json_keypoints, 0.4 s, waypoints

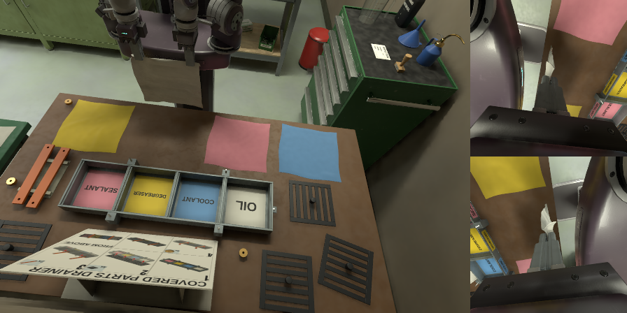R 209 -93 270, 1 1 -100, -100 0 -1, 2. L 204 86 269, 0 0 -100, 100 1 0, 2. Base. Camera 916 264 812, -53 2 -85, -9 99 8
{"right": {"points": [208.0, -93.5, 390.3, 219.9, -92.8, 270.4, 197.5, -92.8, 270.2]}, "left": {"points": [203.6, 86.4, 388.9, 215.0, 86.0, 269.0, 192.7, 85.8, 268.9]}, "base": [0.0, 0.0, 0.000]}

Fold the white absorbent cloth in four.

{"right": {"points": [213.0, -93.1, 369.3, 224.8, -92.5, 249.4, 202.3, -92.6, 249.3]}, "left": {"points": [207.9, 86.0, 368.9, 218.8, 85.8, 248.9, 197.5, 85.6, 248.8]}}
